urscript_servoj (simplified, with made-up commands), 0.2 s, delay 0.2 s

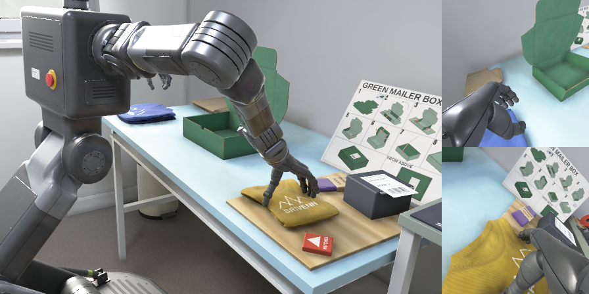R joints 50 103 -89 121 23 -27 79, 311 -482 785, 1 0 -100, 97 -22 1, 96, tips 15 -22 118, 21 113 120, 4 115 121, -12 112 119, -28 109 99. L joints 38 60 -22 96 90 -69 5, 490 310 919, -14 -41 -90, -95 33 0, 42, tips 15 -18 124, 21 -75 125, 4 -75 125, -12 -76 122, -28 -77 109. Torso joints 262. Base. Camera -470 -1013 1253, 67 66 -34, 71 -70 4
right: servoj([0.8754, 1.8053, -1.5562, 2.1135, 0.3958, -0.4779, 1.3764])
right: rq_move(0)
right: set_thumb([0.015, -0.022, 0.118])
right: set_index([0.021, 0.113, 0.120])
right: set_middle([0.004, 0.115, 0.121])
right: set_ring([-0.012, 0.112, 0.119])
right: set_little([-0.028, 0.109, 0.099])
left: servoj([0.6559, 1.0444, -0.3794, 1.6712, 1.5637, -1.2123, 0.0958])
left: rq_move(144)
left: set_thumb([0.015, -0.018, 0.124])
left: set_index([0.021, -0.075, 0.125])
left: set_middle([0.004, -0.075, 0.125])
left: set_ring([-0.012, -0.076, 0.122])
left: set_little([-0.028, -0.077, 0.109])
set_torso([0.262])
set_base([0.000, 0.000, 0.0000])

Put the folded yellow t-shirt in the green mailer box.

right: servoj([0.8657, 1.8065, -1.5461, 2.1127, 0.4205, -0.4775, 1.3580])
right: rq_move(61)
right: set_thumb([0.016, 0.006, 0.124])
right: set_index([0.021, 0.091, 0.128])
right: set_middle([0.004, 0.101, 0.125])
right: set_ring([-0.012, 0.102, 0.121])
right: set_little([-0.028, 0.101, 0.104])
left: servoj([0.6578, 1.0441, -0.3800, 1.6717, 1.5627, -1.2133, 0.0971])
left: set_ring([-0.012, -0.075, 0.122])
left: set_little([-0.028, -0.078, 0.109])
